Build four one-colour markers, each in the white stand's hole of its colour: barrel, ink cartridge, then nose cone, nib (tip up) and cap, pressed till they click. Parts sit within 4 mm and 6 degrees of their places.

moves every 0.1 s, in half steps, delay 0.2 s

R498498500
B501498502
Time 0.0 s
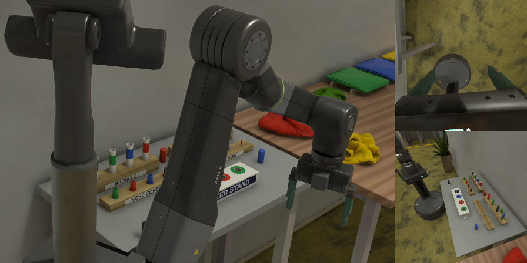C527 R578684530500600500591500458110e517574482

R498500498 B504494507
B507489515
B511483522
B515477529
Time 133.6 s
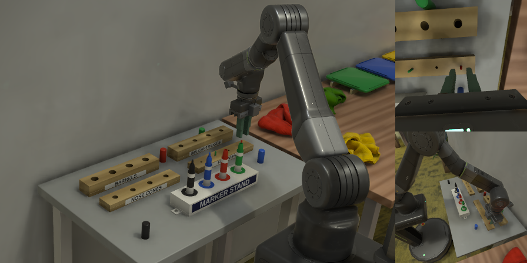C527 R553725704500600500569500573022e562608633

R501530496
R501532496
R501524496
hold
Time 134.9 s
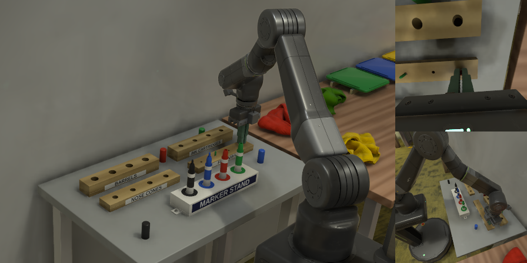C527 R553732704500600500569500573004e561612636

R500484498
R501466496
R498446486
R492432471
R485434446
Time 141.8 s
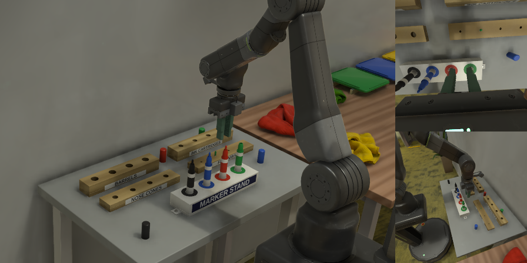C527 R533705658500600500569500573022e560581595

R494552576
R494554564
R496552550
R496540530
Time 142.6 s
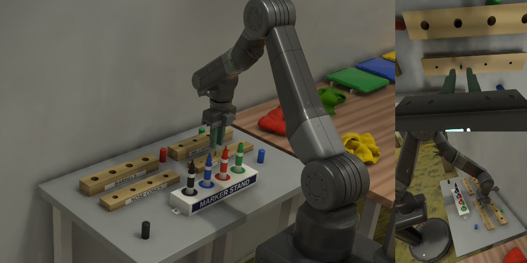C527 R530726682500600500569500573022e550600620

hold
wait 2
R500514498
R500530498
R502532498
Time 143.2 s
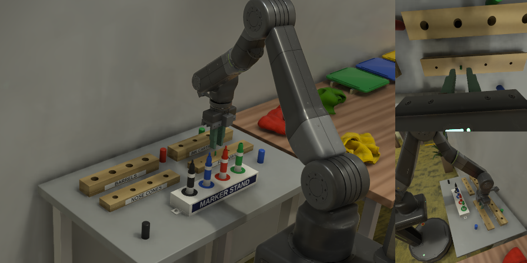C527 R530726682500600500569499573022e550601620

R503524496
R501512496
R500502498
hold
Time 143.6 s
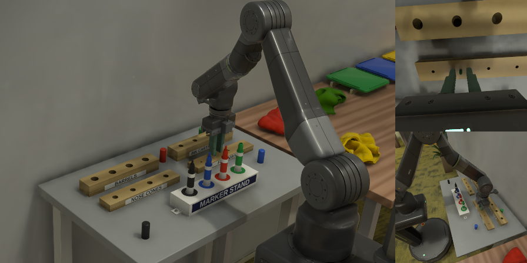C527 R531732682500600500569499573022e549604623

R500498498500500502478
hold
hold
hold
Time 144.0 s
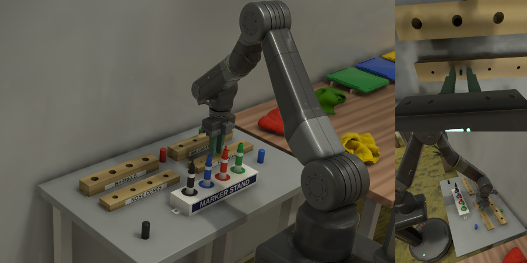C527 R530733682500600500569500573022e549604623

hold
hold
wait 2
R500482498
R503460496
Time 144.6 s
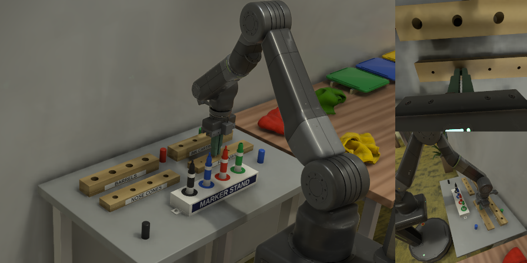C527 R530733682499600500569500573004e549604623

R508434485
R516418472
R526414453
R535420436
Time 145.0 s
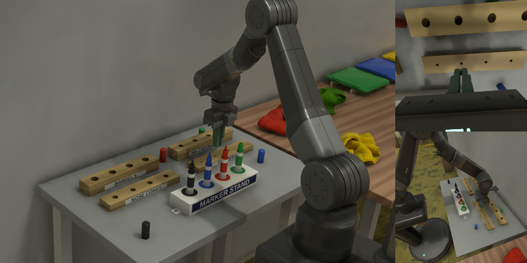C527 R532720679499600501569500573004e553596616

R540426429
R540430425498500498500
R540440427
R537454432
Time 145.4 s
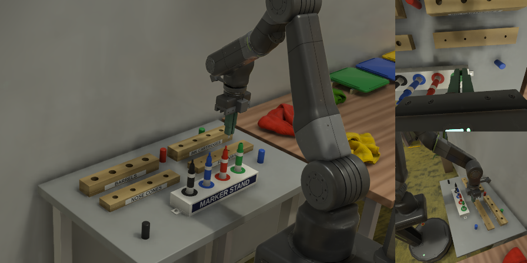C527 R540703664500600501569500573004e563582599

R527480451
R516504472
R506510489
hold
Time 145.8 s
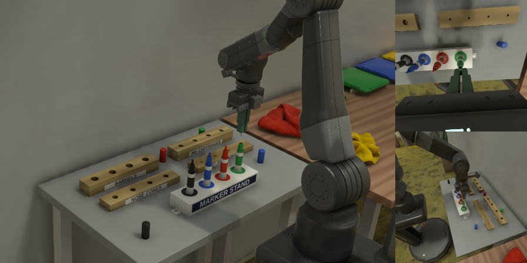C527 R547698653500600500569500573004e569576589

hold
hold
R500510498
R500520498
R500518498
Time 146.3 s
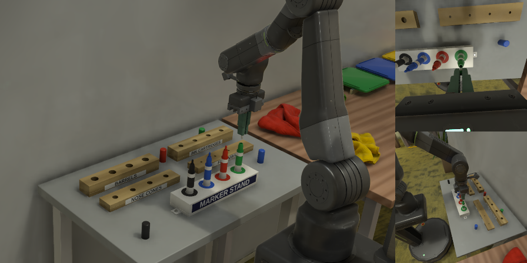C527 R547698653500600500569500573004e569576589

R500514498
R500512498
R500514498
R502514498
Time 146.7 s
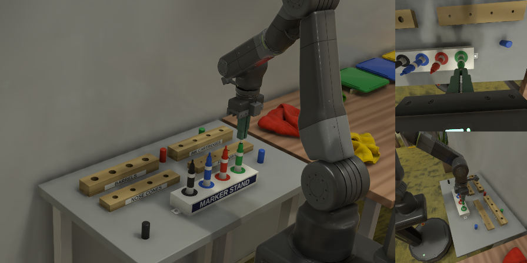C527 R546702653500600500569500573004e568578592

R502514498
R500514500
R500514498
R500516498
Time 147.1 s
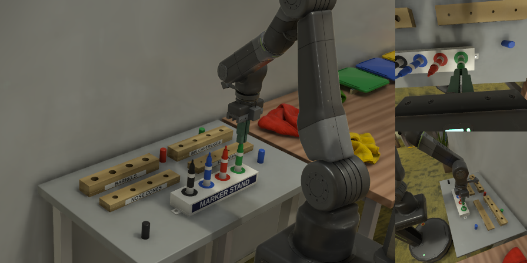C527 R547705653500600500569500573004e566579594

R500518498
hold
hold
R500510498
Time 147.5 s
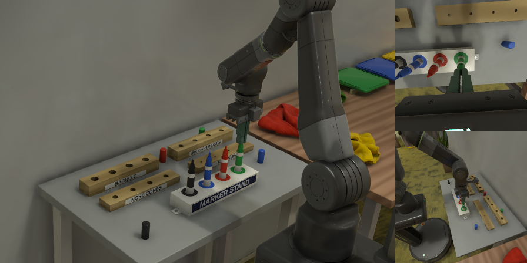C527 R546706653500600500569500573004e566579594

R502500498
R500492498
R500484498
R500484498
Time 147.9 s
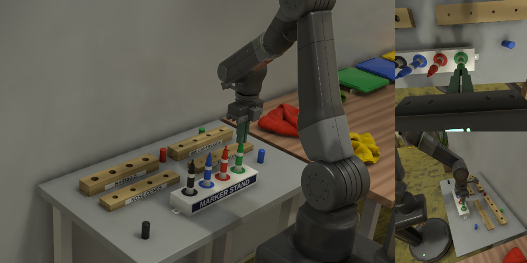C527 R547706653500600500569500573004e566579594

hold
hold
hold
R500508498
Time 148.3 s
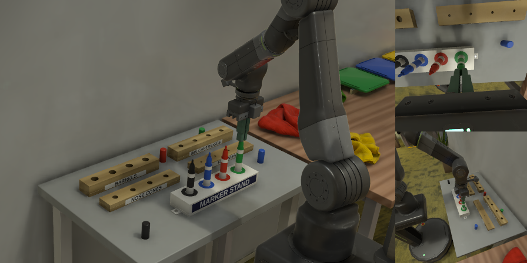C527 R546704653500600500569500573004e567578592

R500514498500500500518
R502510498
hold
R500500498
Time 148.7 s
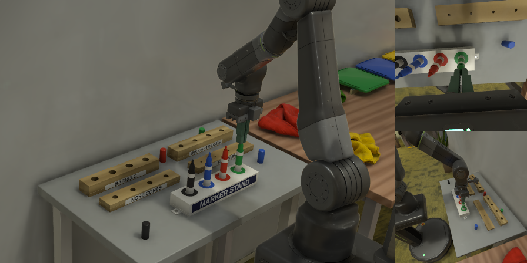C527 R546706653500600500569500573004e566579594

hold
hold
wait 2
R502482498
R499466494
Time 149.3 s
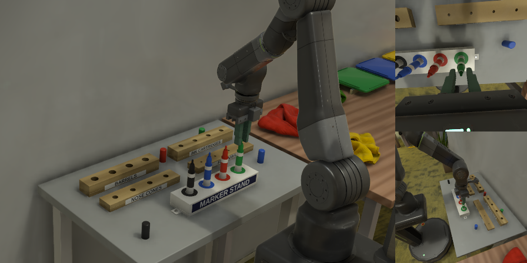C527 R546706653500600500569500573022e566579594

R483456476
R464456453500500500516
R448474433
R438494421
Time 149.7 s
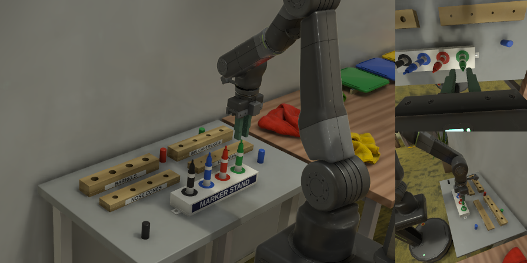C527 R545700651500600500569500573022e568576589

R434504417
R434506415
R434508417
R434508417
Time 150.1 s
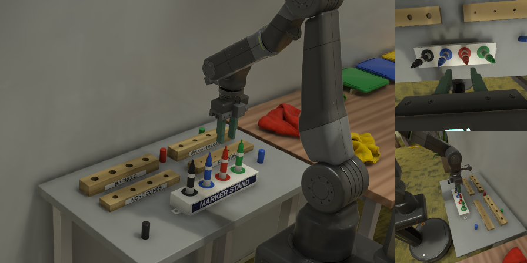C527 R532697635501600500569499573038e567574579

R434508417
R434508417
R434508417
R434508419
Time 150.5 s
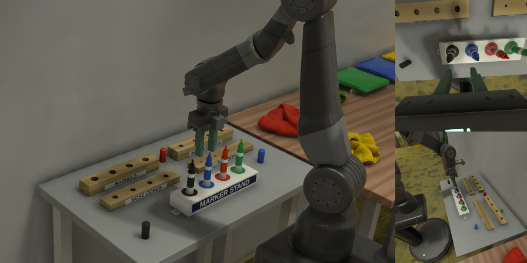C527 R515699614501600500569499573038e561574570

R434508419
R434510417
R436514419
R436522421
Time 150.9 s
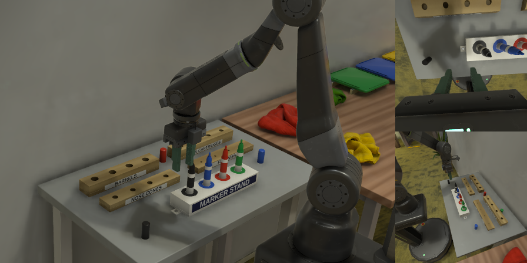C527 R500701596501600500569499573038e554575564

R443542430
R453564441
R469576460
R483576478
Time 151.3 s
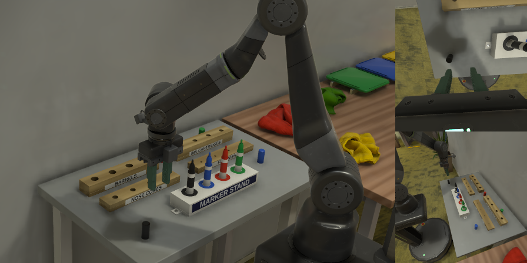C527 R488706581501600500569499573038e546579559

R493558491
R498538498
R502518500
hold
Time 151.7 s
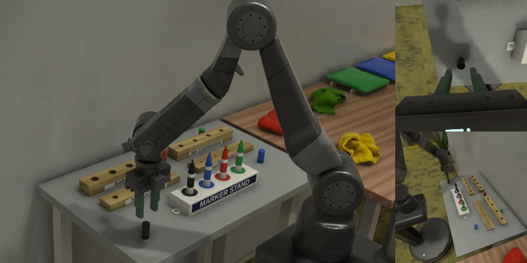C527 R483722575501600500569500573038e532586557

hold
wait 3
R504498503
hold
hold
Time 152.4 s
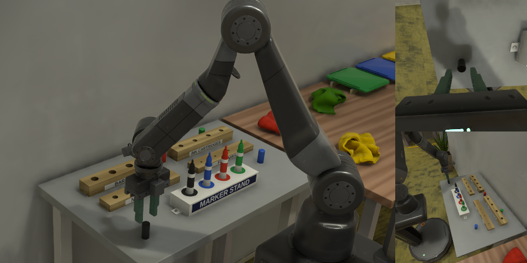C527 R483724575500600500569500573038e530588557

hold
R502510500
R504522501
R502530500
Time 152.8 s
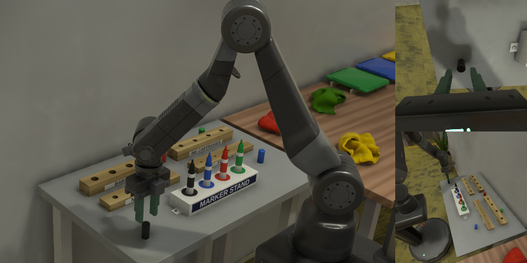C527 R483725575500600500569500573038e529588557

R502530500
R502524500
R502516500
R502506500
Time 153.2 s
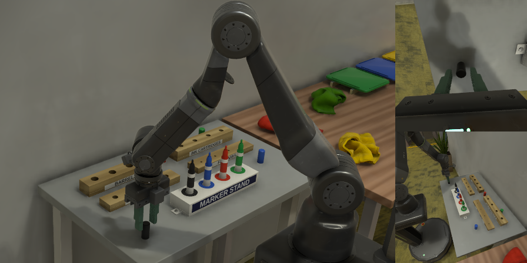C527 R483731575500600500569500573038e525591557

hold
R504500501500500500471
hold
R502498500
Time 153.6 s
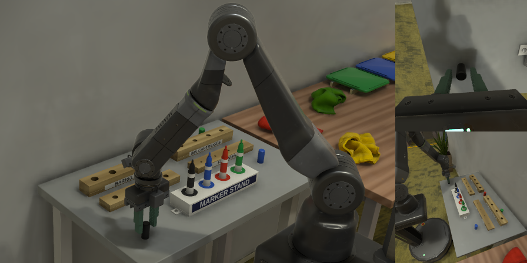C527 R483733575500600500569500573038e524593557

hold
hold
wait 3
R502484500
R504468503
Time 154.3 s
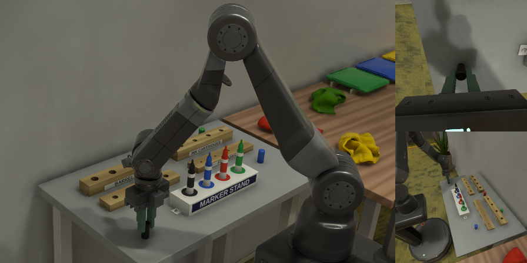C527 R483733575500600500569500573020e524593557

R511446511
R517428522
R527424538
R537430553
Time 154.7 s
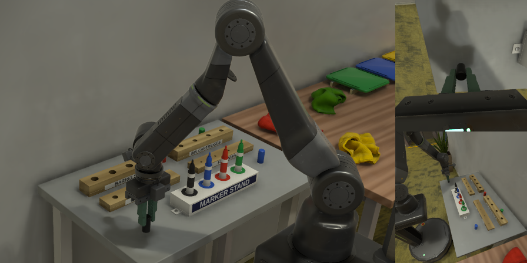C527 R484726576500600500569500573020e529588558

R544440564
R547446571
R549450573
R549450573
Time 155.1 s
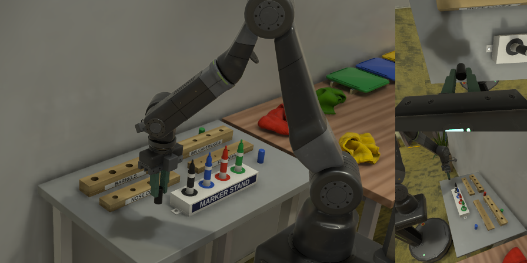C527 R492709589500600499569500573020e547578564

R549450571502500500500
R547452571
R544456564
R537466555
